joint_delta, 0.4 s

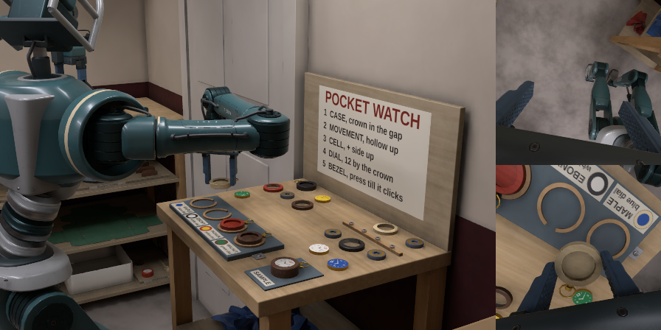R joints 87 37 -85 110 -91 94 43, 419 -124 85, 0 -1 -100, -49 87 -1, 57. L joints 13 115 23 125 -48 102 -138, 264 322 289, 0 0 -100, 0 -100 0, 110. Torso joints 368. Base. Camera -551 -1231 564, 67 69 -29, 72 -70 -1

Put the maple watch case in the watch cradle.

R501445482534497484719489 L500501501499501500500500
